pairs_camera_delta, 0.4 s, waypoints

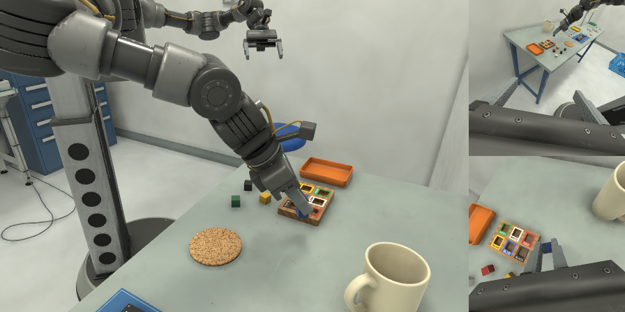R 129 89 581, 59 70 39, 7 45 -89, 19. L 108 -365 1121, 6 83 -55, -100 4 -5, 110. Camera 416, -2 -89 -45

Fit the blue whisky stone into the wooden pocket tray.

R: position x=+9 y=-28 z=+42 rotation rx=+0.7 ry=+14.8 rz=+7.6 grip=-19 | L: position x=+0 y=+0 z=+0
